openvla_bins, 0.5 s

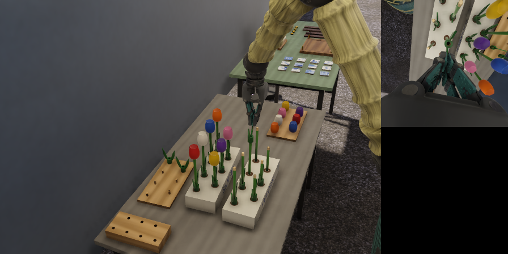R 238 -30 1435, 6 85 53, -91 -18 39, 3. Base. Camera 1043, -5 -85 -53

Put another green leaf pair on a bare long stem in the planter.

129 142 137 128 128 128 0 128 128 128
